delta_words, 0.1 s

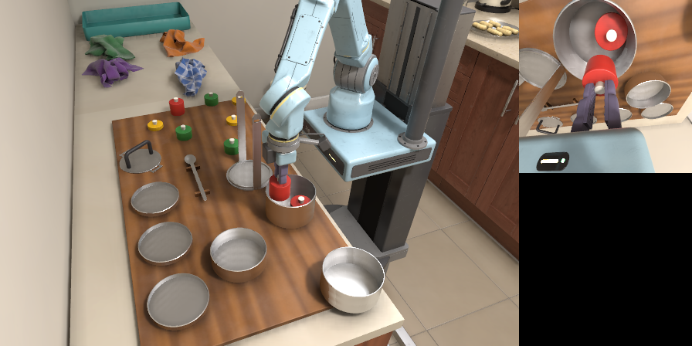R 49 562 690, 0 100 0, 34 0 -94, 15. Base. Camera 1544, 0 62 78, 100 0 0

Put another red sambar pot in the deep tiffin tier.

R down 17 tipaway 0 close 15
